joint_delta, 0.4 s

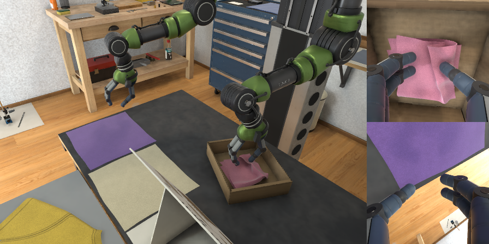R joints 5 17 65 1 -97 2, 586 -267 73, 41 -5 -91, 90 -13 42, 37, tips 0 -27 146, 12 26 147, -12 27 147. L joints -5 -10 89 -11 -112 -18, 333 216 35, 8 -3 -100, -92 37 -9, 34, tips 0 26 146, 12 -25 147, -12 -25 147. Torso joints 820. Base. Camera 826 645 617, -43 -70 -58, -86 51 1

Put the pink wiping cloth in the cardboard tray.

R508512476487513463499t500500500i500500500m500500500 L497515474498493502501t500500500i500500500m500500500 B500500500
